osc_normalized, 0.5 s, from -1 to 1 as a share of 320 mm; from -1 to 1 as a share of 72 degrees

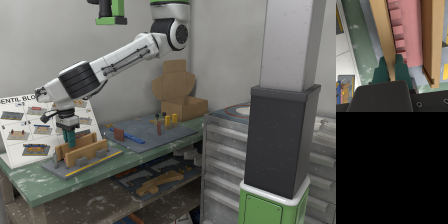R 690 221 81, 0 -4 -100, -100 -4 0, 14. Base. Camera -297 795 515, 60 -75 -27, -78 -62 0

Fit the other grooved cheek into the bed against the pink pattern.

[0.001, 0.006, -0.027, 0.021, 0.001, 0.000, 1.00, 0.000, 0.000, 0.000]
